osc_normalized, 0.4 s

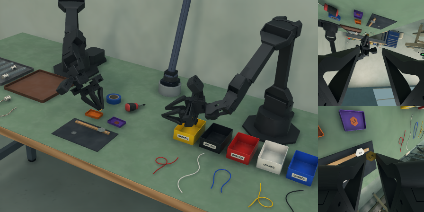R 418 -78 93, 3 61 -79, 11 78 61, 17. L 390 172 146, 17 -94 -30, 97 21 -12, 42. Camera 1419 644 794, -79 -38 -49, -47 88 7

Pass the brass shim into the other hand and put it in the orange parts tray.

[-0.027, 0.161, 0.150, 0.564, -0.091, 0.054, 0.57, 0.024, -0.229, 0.001, -0.107, -0.092, -0.110, -0.14]
